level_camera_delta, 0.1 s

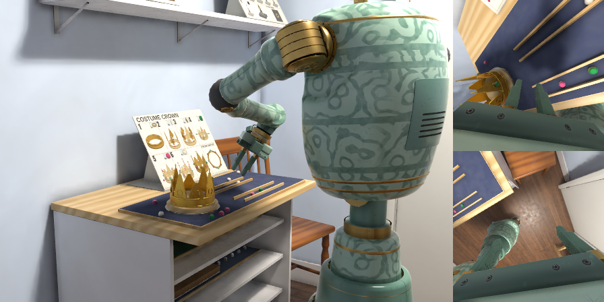R 485 68 1836, 0 100 0, 74 0 67, 110. L 43 333 1591, -53 85 -8, 83 53 15, 28. Base. Camera 438, 0 17 99, 100 0 0

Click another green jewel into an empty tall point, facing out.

R500500500 L525504513530484506500 B500500500
